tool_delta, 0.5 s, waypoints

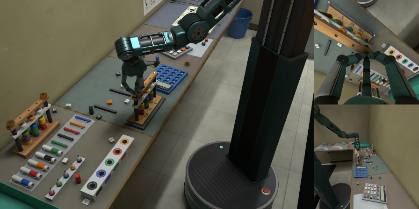R -88 817 1093, 0 100 -1, -35 -1 -94, 9, tips 0 -12 153, 11 6 153, -11 7 153. Base. Camera 1008, 0 63 77, 100 0 0

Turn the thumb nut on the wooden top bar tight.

R501499497501501415501t500499500i500500500m500500501 B500500500
